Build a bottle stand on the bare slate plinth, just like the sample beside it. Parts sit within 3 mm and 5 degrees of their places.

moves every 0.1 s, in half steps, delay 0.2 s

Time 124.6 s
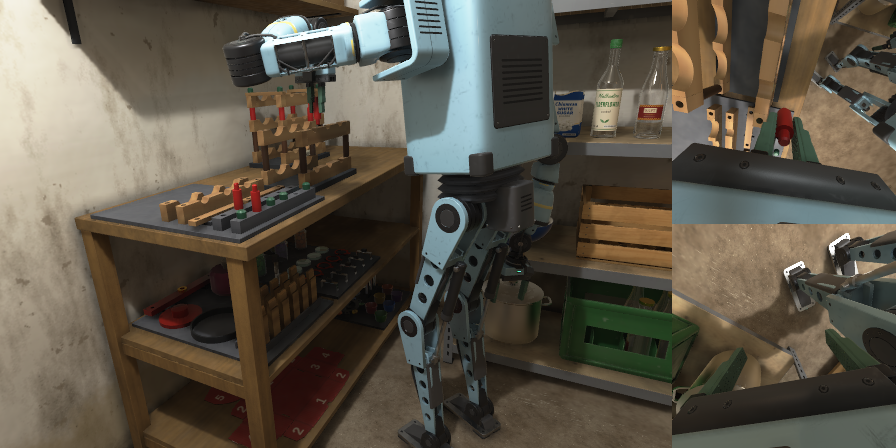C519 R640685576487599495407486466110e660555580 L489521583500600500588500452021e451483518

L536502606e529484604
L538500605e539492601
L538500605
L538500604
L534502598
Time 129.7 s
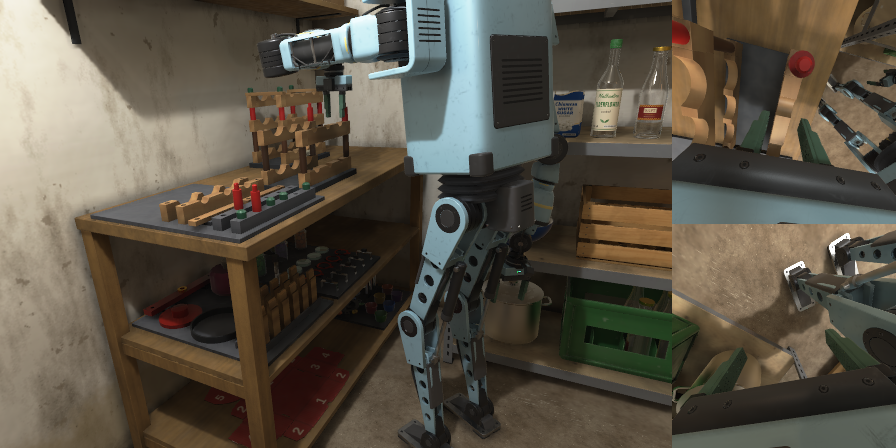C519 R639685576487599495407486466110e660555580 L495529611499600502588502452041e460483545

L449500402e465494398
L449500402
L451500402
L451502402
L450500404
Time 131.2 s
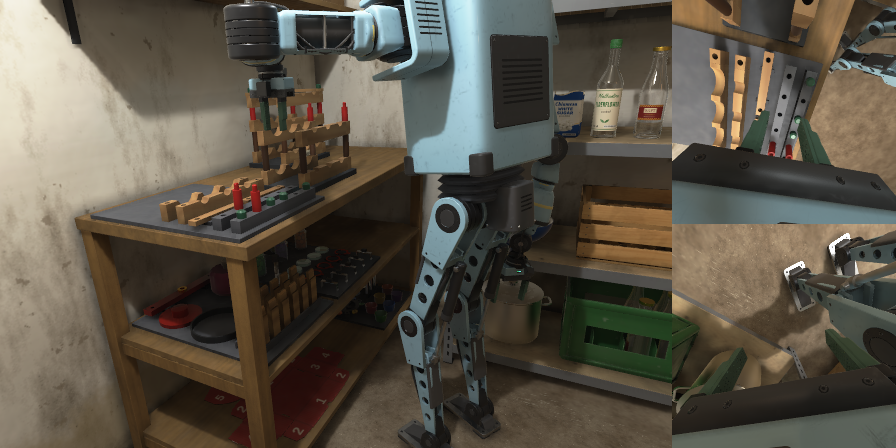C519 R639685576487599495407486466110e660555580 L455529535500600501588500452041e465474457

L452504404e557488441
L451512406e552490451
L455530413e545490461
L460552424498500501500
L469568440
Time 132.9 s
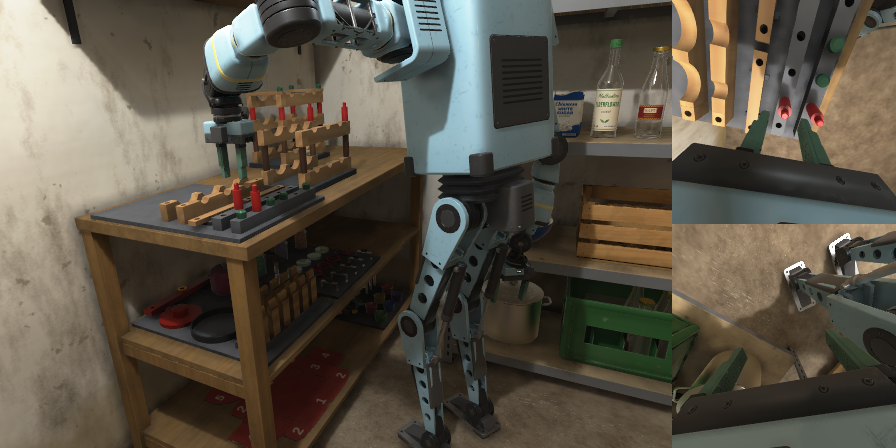C519 R639685576487599495407486466110e660555580 L437551500500600500588500452041e481470441

L501520502
L500532500
L500542500
L500546500
L500542500
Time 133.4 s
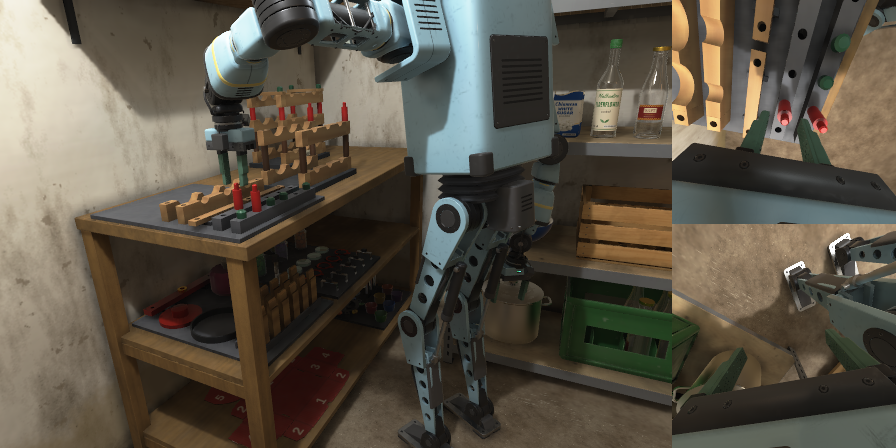C519 R639685576487599495407486466110e660555580 L437558500500600500588500452041e479470443

L500534500500498500500
L501522502
L500512500
hold
hold
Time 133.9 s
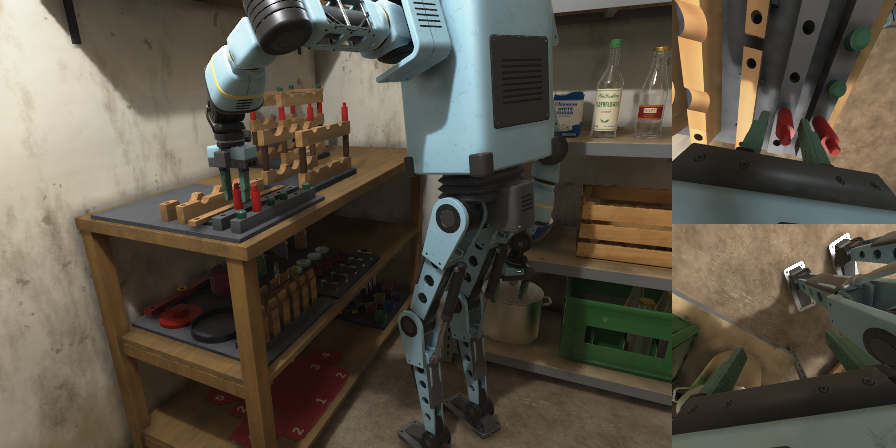C519 R639685576487599495407486466110e660555580 L437566500500600500588500453041e476471445

L500500500500500500460
hold
hold
hold
hold
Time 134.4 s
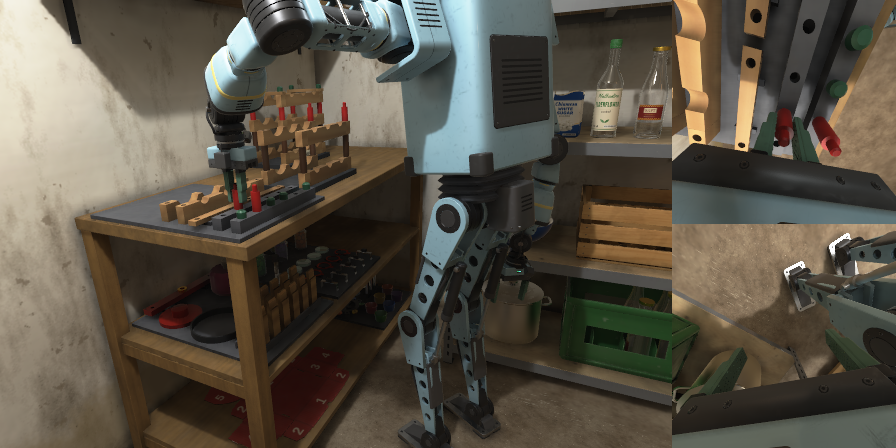C519 R639685576487599495407486466110e660555580 L437566500501600500588499453021e476471445

hold
L500496500e505506494
L500486500
L501462502
L502440506
L503422522
L503416539
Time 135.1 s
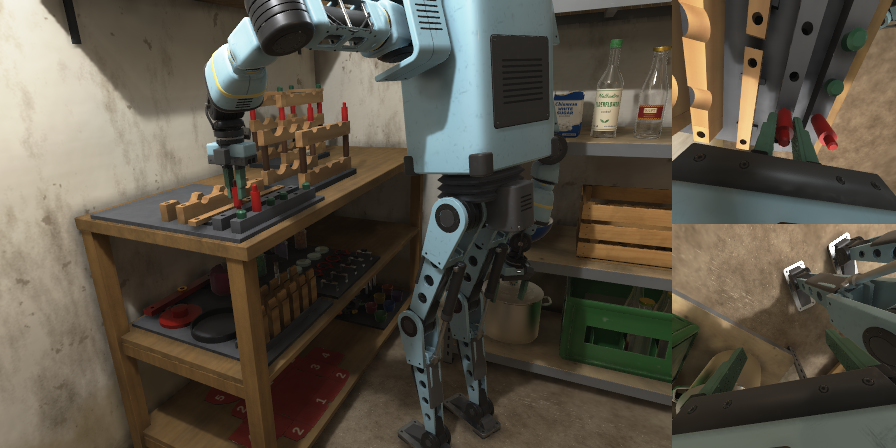C519 R639685576487599495407486466110e660555580 L437561500500600500588500453021e479471443

L502418556
L504422570
L504428576500502500500
L505430578
L505434580
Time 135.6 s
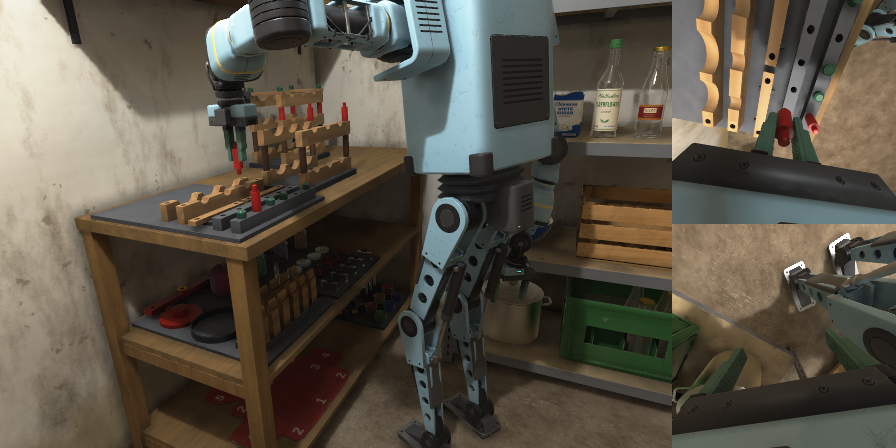C519 R639685576487599495407486466110e660555580 L438537516500600500588500452021e474472447

L504440582
L504450589
L504462597
L504480601
L504492603e456508591
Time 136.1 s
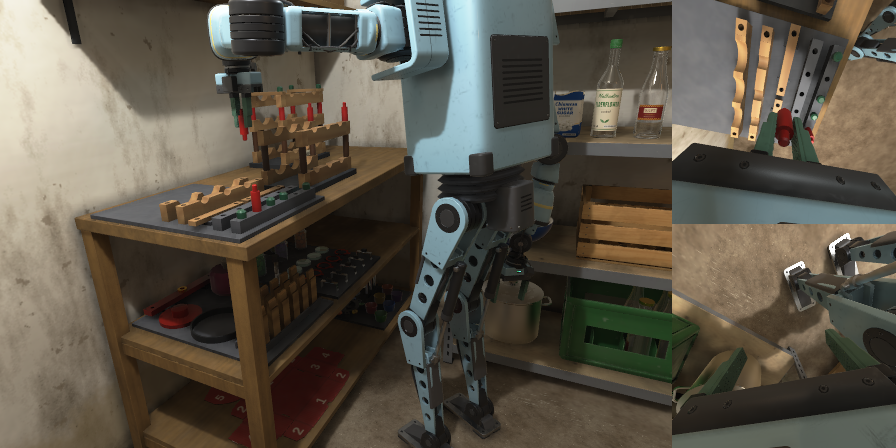C519 R639685576487599495407486466110e660555580 L439523536500600500588500452021e461475465

L505498605
L505500605
L506502603
L506500601
L505500593
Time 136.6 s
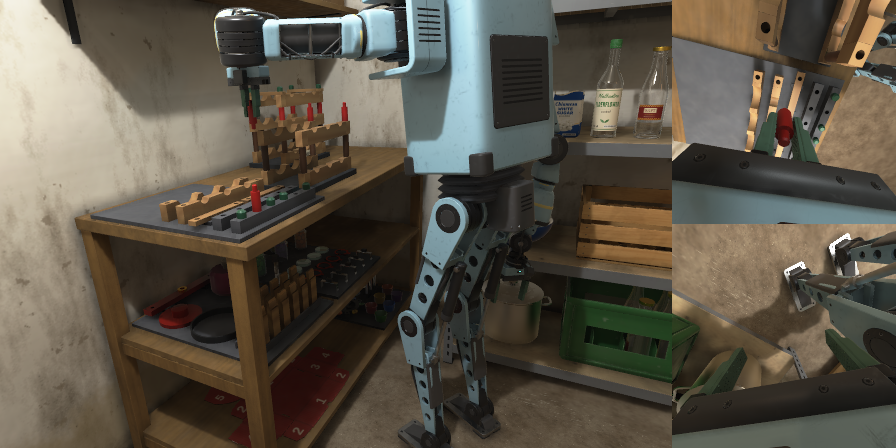C519 R640685576487599495407486466110e660555580 L441521564500600500588500452021e451478491

L504500580
L502502560
L503502543
L501504525e500494521
L499506511
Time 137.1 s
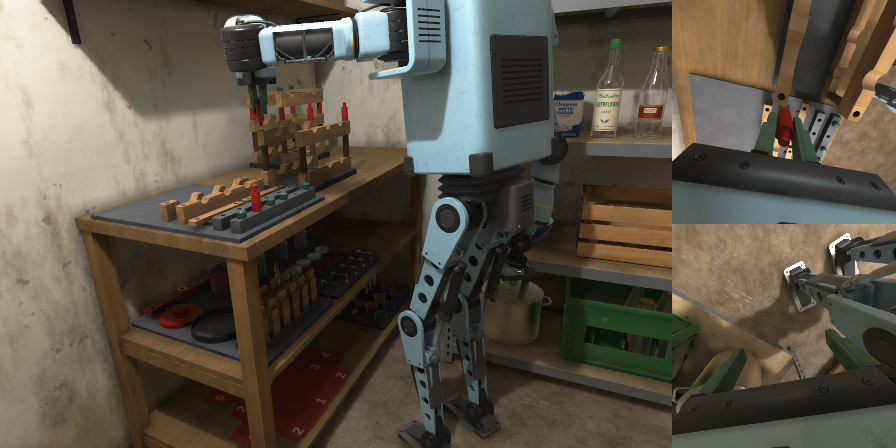C519 R640685576487599495407486466110e660555580 L442521585500600500588500452021e450479510

L499506504
hold
L500504500
hold
hold
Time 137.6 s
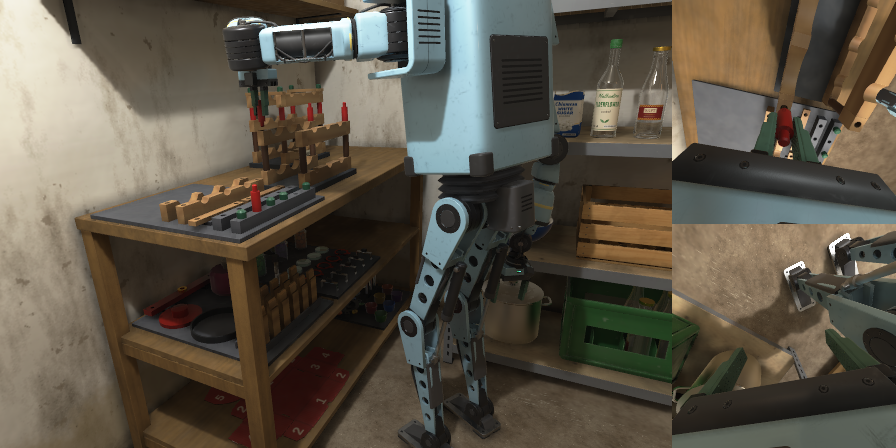C519 R639685576487599495407486466110e660555580 L442523588499600500588501452021e450478511

hold
L499504498
L499510498502500501500
L499512498
L500508500
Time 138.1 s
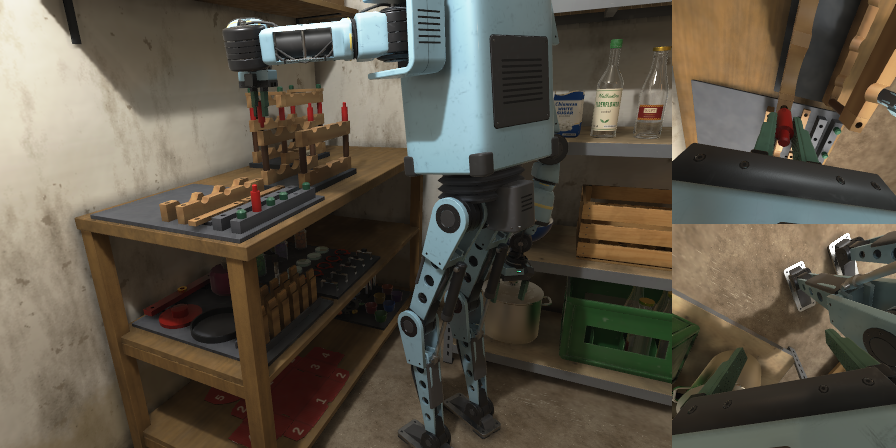C519 R640685576487599495407486466110e660555580 L442524588499600501588501452021e450479510

L500506500
L500506500
L500506500
L500506500
L502508499
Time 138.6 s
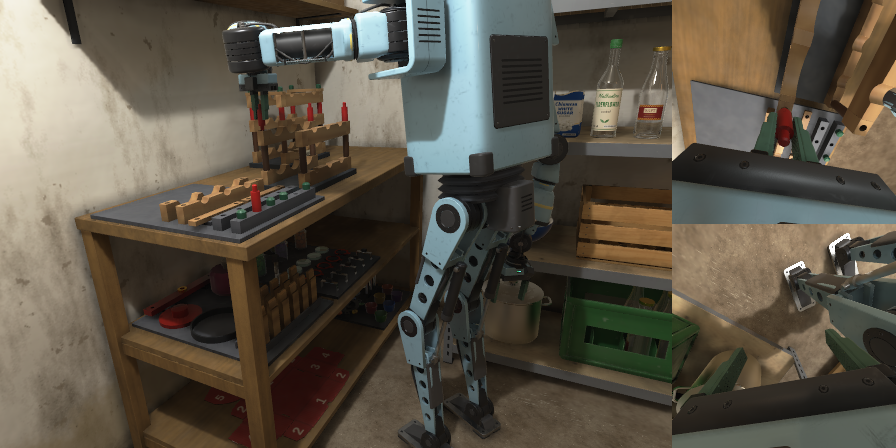C519 R639685576487599495407486466110e660555580 L442526588499600501588502452021e450480510

L500508500
L500506500
L500508500
L500510500
L500510500
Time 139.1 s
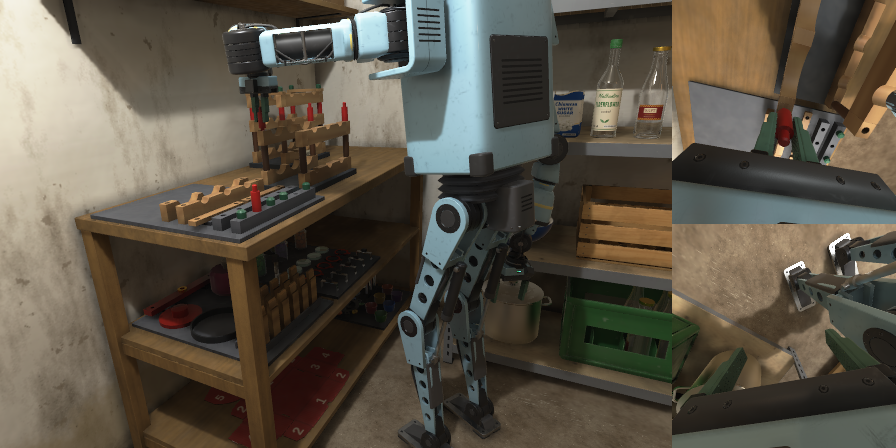C519 R639685576487599495407486466110e660555580 L442528588499600501588502452021e450480510

L500508500
L500508500
hold
hold
L498506501500500500520
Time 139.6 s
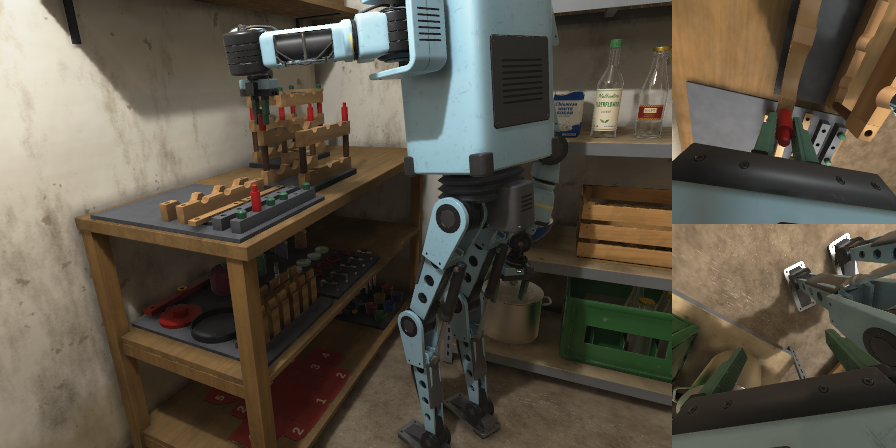C519 R640685576487599495407486466110e660555580 L442529588499600501588502452021e450481510

hold
hold
L500498500500500500500
L502494499
L502488499
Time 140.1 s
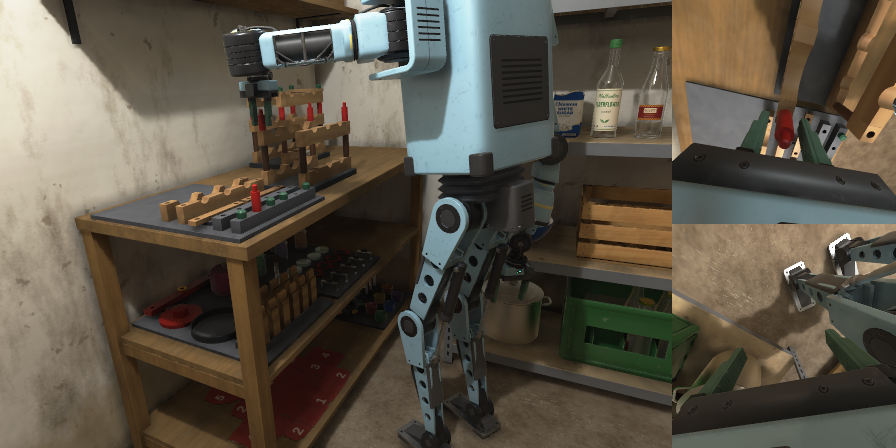C519 R639685576487599495407486466110e660555580 L442530588499600501588501452041e450481510

L500472500
L500450500
L500440500
L502446499
L501462489
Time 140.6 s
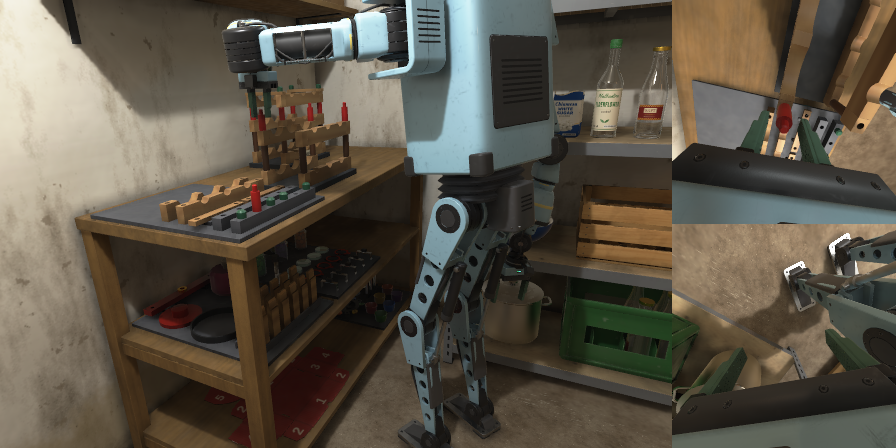C519 R639685576487599495407486466110e660555580 L442519588499600501588502452041e450478511

L503480474
L503494449
L506498423
L506500404
L508500395e515492397
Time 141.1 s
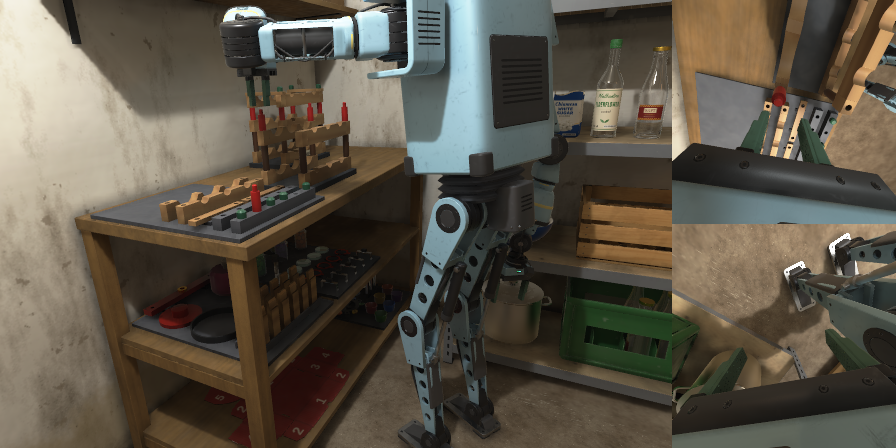C519 R639685576487599495407486466110e660555580 L443515575499600501588502452041e450477501

L509502393
L509500393499500498500
L509500393
L509500393
L509504393
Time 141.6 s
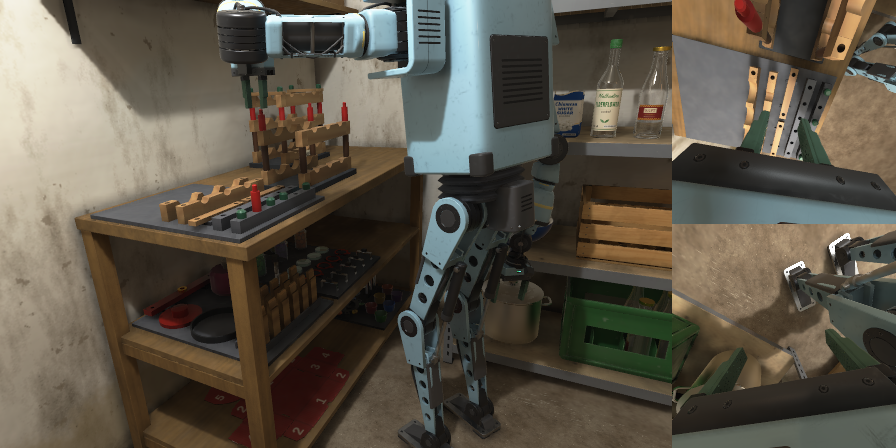C519 R639685576487599495407486466110e660555580 L445515546499600501588501452041e456475473

L509510393
L510522397498500499500
L508538402
L508552408e572494428
L506558410e573496436
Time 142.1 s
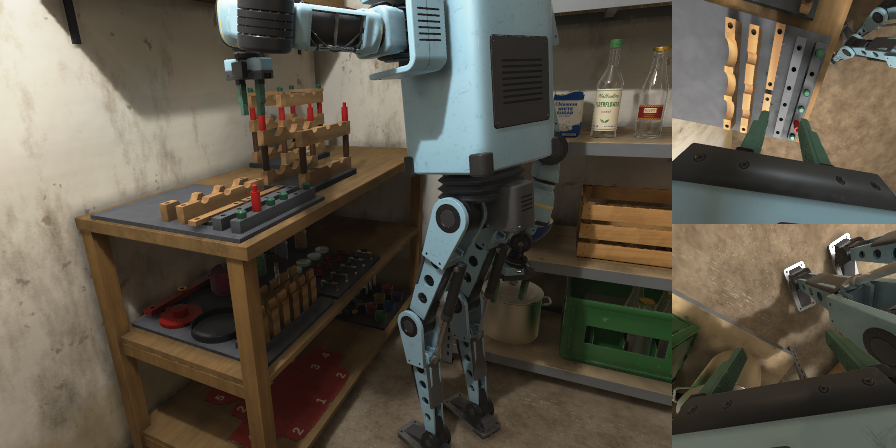C519 R639685576487599495407486466110e660555580 L447520521500600501588500452041e474472447

L505562415
L507568419
L506572429
L503574447
L502568466e514502492
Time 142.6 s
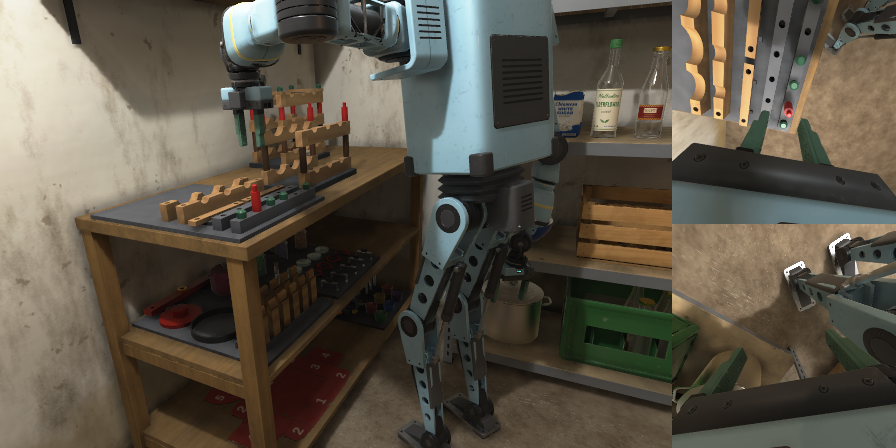C519 R640685576487599495407486466110e660555580 L449539497500600501588500452041e491470434

L501558481e500506500
L500542492e495504504
L499526498e493502504
L500510500
L498502501
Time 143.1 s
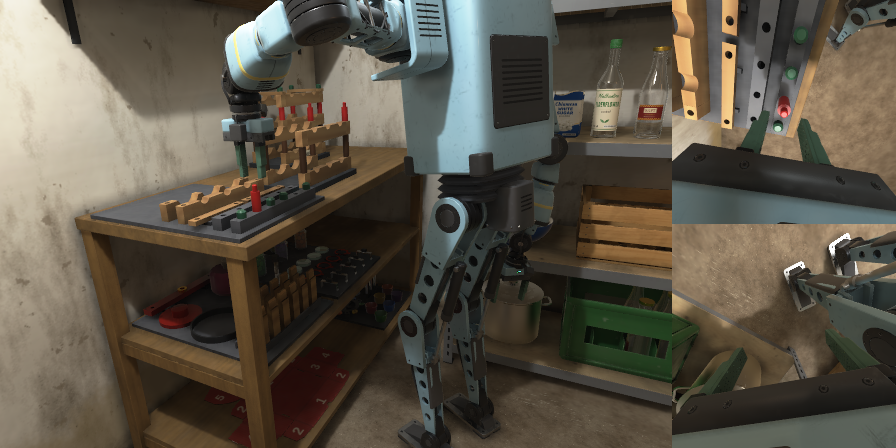C519 R639685576487599495407486466110e660555580 L449551493500600500588500452041e492470433

L500502500
hold
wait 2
L500502500
L501508502
L501520502
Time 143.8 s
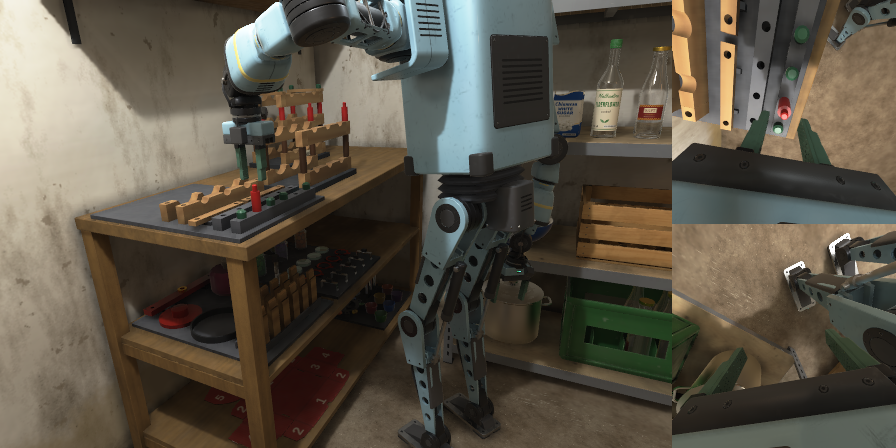C519 R639685576487599495407486466110e660555580 L449552493500600500588500452041e492470433

L501532502
L500542500
L500546500
L498542501
L498534501
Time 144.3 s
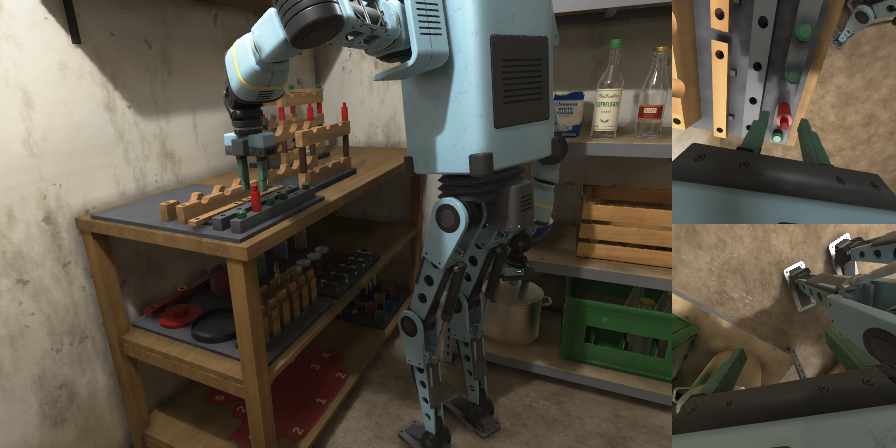C519 R639685576487599495407486466110e660555580 L450562493500600500588500452041e488471436

L500522500
L500512500
hold
hold
L500500500500500500460
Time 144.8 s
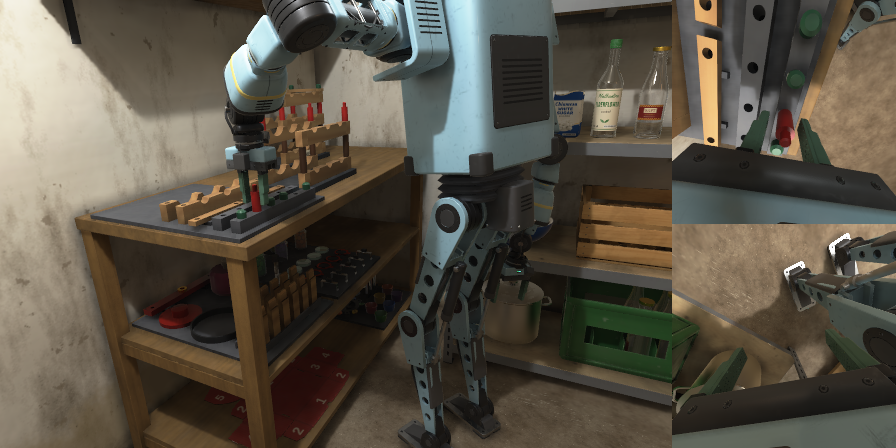C519 R639685576487599495407486466110e660555580 L449566493500600500588500452041e486471437

hold
hold
hold
L500500500
hold
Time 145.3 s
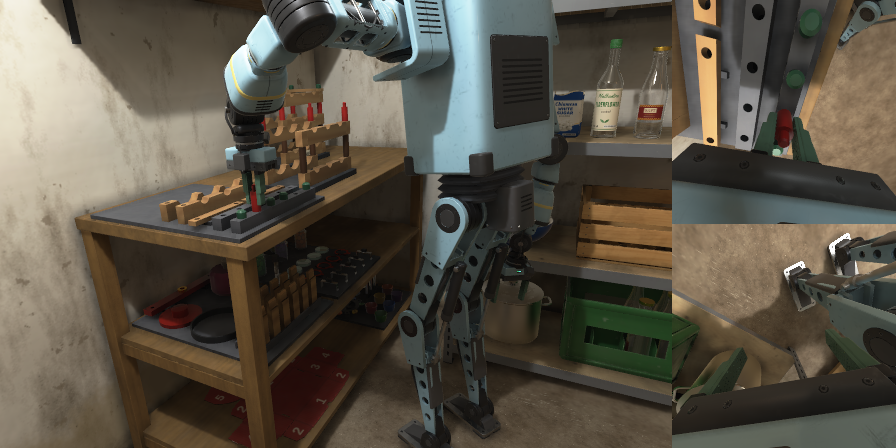C519 R639685576487599495407486466110e660555580 L450566493500600500588500452021e486471437

hold
L500494500e504508499
L500484500
L501460502
L502436508
L507420523
L514414540e502502499
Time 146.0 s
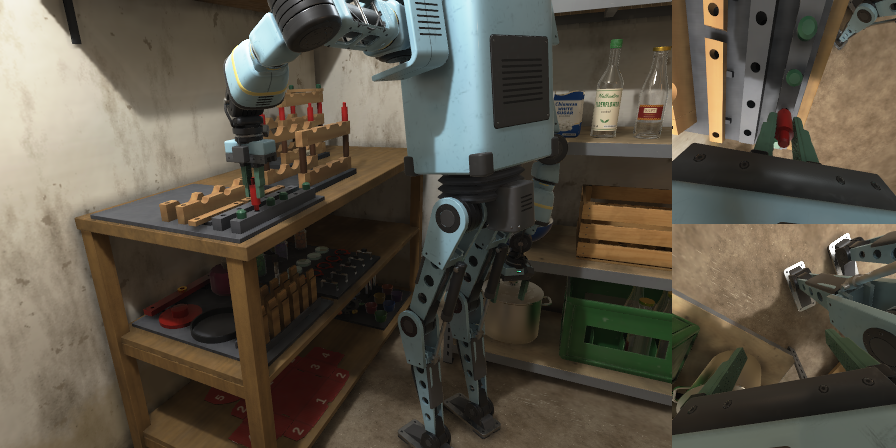C519 R639685576487599495407486466110e660555580 L450558494500600500588500452021e489471435

L517416557e486510508
L522422571e468510520
L523428577e455510530
L523430577
L524434580
